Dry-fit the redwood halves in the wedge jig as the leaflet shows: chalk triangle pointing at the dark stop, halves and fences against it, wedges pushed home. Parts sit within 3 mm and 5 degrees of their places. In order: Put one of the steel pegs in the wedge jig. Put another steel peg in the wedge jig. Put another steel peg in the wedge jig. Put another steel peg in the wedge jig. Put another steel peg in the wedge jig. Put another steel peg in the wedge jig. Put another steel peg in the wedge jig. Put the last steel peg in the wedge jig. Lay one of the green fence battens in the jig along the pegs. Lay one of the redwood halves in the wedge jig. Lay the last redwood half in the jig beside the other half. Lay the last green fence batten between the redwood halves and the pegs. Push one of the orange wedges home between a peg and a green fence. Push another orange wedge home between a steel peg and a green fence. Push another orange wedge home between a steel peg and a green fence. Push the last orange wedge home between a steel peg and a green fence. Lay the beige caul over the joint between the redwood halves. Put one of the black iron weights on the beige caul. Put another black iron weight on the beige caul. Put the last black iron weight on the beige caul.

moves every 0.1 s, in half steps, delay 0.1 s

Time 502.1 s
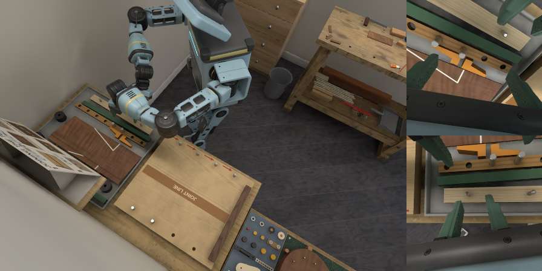C561 R435784441481583447406500533036e430720543 L419782425499599483596496472110e480721387

L481478478473498509500
L483478482479498508500
L485480486481498507500e491494511
L489482488484498506500
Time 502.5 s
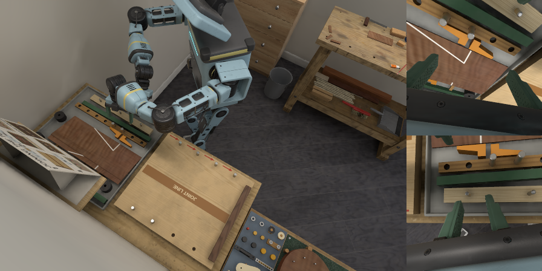C561 R435784441481583447406500533036e430720543 L415777420493594466597497474110e477718390

L492486490487498506500
L493488493491500504500
L495494497494500501500
hold
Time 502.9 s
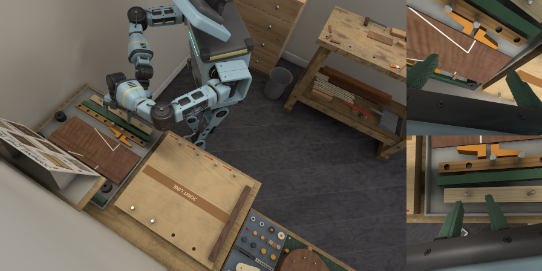C561 R435784441481583447406500533036e430720543 L413775419491591459597498475110e476717391

L501498498499500502500
hold
L500500500
hold
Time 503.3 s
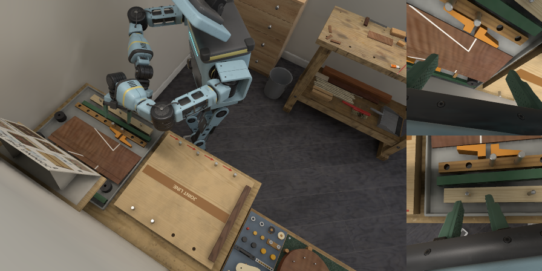C561 R435784441481583447406500533036e430720543 L413775419490590458597499475110e476717391

R508498514 L500512500500500500460
R524496541 L500536500500500500460
R538494567 L500560500500500500460
R547492582 L499580502500500500460
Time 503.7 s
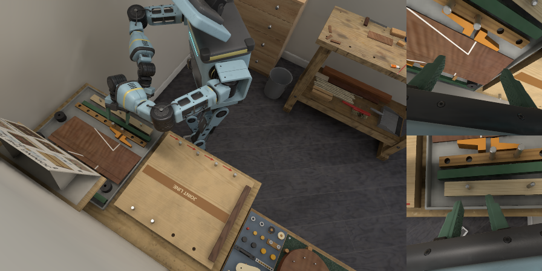C561 R440783449481583447406500533036e429719550 L413782419491590458597499475075e476720392

R552490590 L499582502500500500461
R552490593 L502568501
R549490586 L500544500
R543492575 L500520500
